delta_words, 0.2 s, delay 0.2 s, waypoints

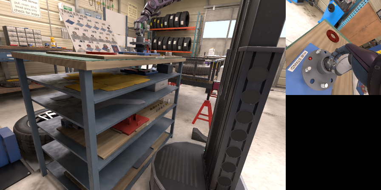R -19 -106 928, 0 100 0, -65 1 -76, 18, tips 6 24 103, 21 54 105, 5 55 105, -8 35 47, -18 35 43. Base. Camera 891, 2 30 95, 100 -5 0

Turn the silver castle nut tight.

R right 2 down 1 near 3 cw 17 close 15t515530486i496483494m499483492r500500500l500500500 B500500500
